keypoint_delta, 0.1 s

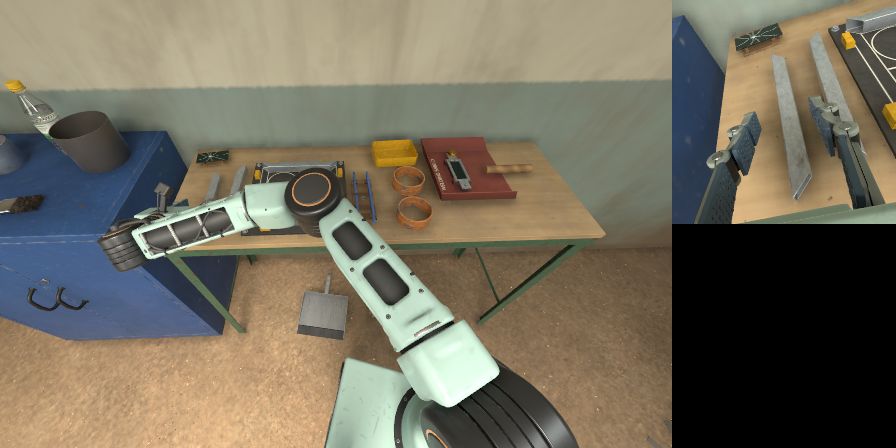R -385 559 503, -5 53 85, 100 0 6, 59. Base. Camera 1454, 0 79 61, 100 0 0

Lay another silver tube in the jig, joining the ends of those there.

R499508521516501500484501498 B500500500
